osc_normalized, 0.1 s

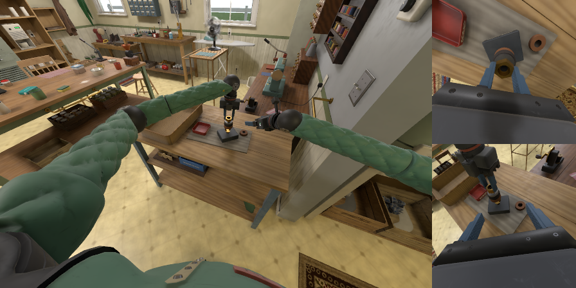R 771 -110 1044, 69 47 -54, 56 -83 0, 91. L 888 30 968, -1 0 -100, -3 -100 0, 35. Base. Camera 146 8 1487, 69 10 -71, 13 -99 0

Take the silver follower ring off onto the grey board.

[0.000, 0.000, 0.000, 0.000, 0.000, 0.000, -0.66, 0.001, 0.000, 0.012, 0.000, 0.000, 0.000, 1.00, 0.000, 0.000, 0.000]
